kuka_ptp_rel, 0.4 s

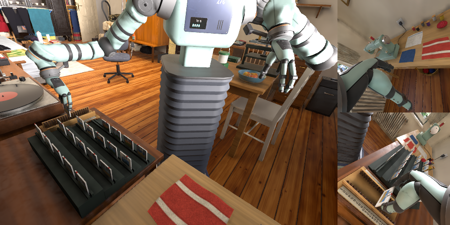R joints -25 36 43 93 108 -110 -44, 163 -570 854, -12 -12 -99, 72 67 -16, 31, tips 13 9 104, 13 67 105, 5 38 53. L joints 49 40 -42 136 94 -146 131, 389 113 1060, 0 0 -100, -100 0 0, 81, tips 13 10 103, 18 -89 104, 3 -90 105. Torso joints 328. Base. Camera 807 -256 1217, -84 15 -52, 13 99 7

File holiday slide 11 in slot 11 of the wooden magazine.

R: PTP_REL {A1 1.53, A2 -1.99, A3 0.26, A4 -0.98, A5 -2.70, A6 0.16, A7 -1.27}
R: GRIP(15.5)
